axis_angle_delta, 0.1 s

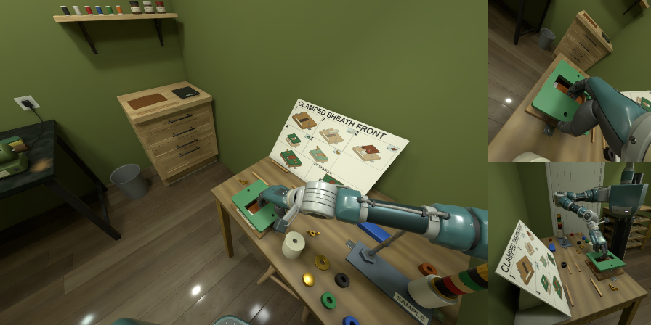R 445 52 840, 4 5 -100, 51 86 6, 53, tips 15 10 124, 24 77 125, 6 78 125, -10 43 56, -22 42 51. Base. Camera 131 26 1351, 68 26 -68, 35 -94 0

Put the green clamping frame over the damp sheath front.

position: 0.1 0.0 -0.2; rotation: 1.00 -0.07 0.04 0.2; gripper: 3.8; thumb: 0.2 3.0 -0.6; index: -0.1 -1.5 -0.3; middle: -0.1 -1.5 -0.4; ring: 0.0 0.0 0.0; little: 0.0 0.0 0.0
base: 0.0 0.0 0.0
